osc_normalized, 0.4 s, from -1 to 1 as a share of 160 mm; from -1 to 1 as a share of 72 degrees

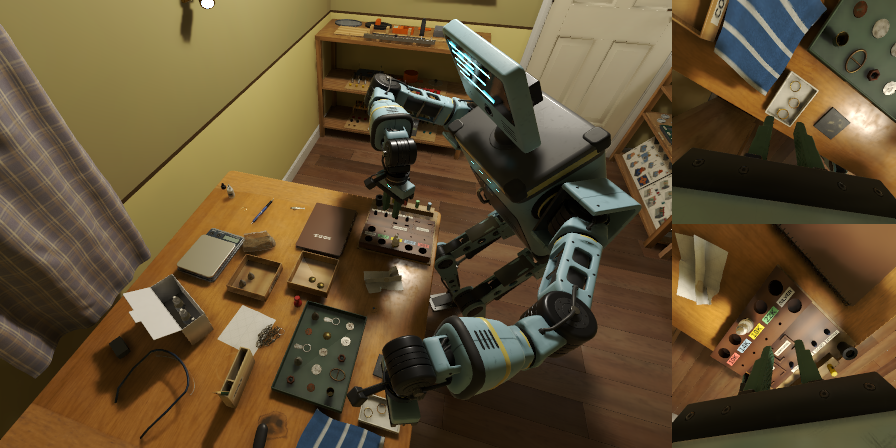R 458 -21 117, 1 0 -100, 39 -92 0, 30. L 643 488 87, 0 0 -100, -18 -98 0, 29. Base. Camera 806 665 843, -17 -67 -72, -97 25 0

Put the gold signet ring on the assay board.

[-0.020, -0.575, -0.024, 0.003, 0.000, -0.085, 0.45, -0.033, 0.000, -0.154, 0.003, 0.000, -0.221, 0.47, 0.000, 0.000, 0.000]
